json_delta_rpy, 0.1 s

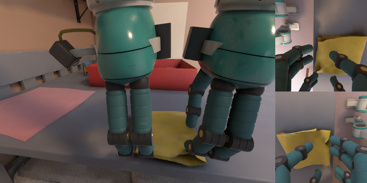R 345 -53 849, 10 11 -99, -99 2 -10, 30, tips 0 -24 146, 12 24 147, -12 23 147. L 332 28 851, 9 -11 -99, 100 1 9, 30, tips 0 24 146, 12 -23 147, -12 -23 147. Base. Head 8 22. Camera 191 13 969, 92 13 -37, 14 -99 0

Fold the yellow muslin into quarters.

{"right": {"position": {"x": 2.9, "y": 0.4, "z": 1.9}, "rotation": {"roll": -0.1, "pitch": 0.5, "yaw": 0.0}, "grip": 0.30, "thumb": {"thumb_x": 0.0, "thumb_y": -2.0, "thumb_z": 0.0}, "index": {"index_x": 0.0, "index_y": 1.4, "index_z": 0.0}, "middle": {"middle_x": 0.0, "middle_y": 1.9, "middle_z": 0.0}}, "left": {"position": {"x": 2.9, "y": 0.4, "z": 1.9}, "rotation": {"roll": -0.1, "pitch": 0.5, "yaw": 0.0}, "grip": 0.26, "thumb": {"thumb_x": 0.0, "thumb_y": 1.2, "thumb_z": 0.0}, "index": {"index_x": 0.0, "index_y": -1.2, "index_z": 0.1}, "middle": {"middle_x": 0.0, "middle_y": -0.9, "middle_z": 0.1}}}
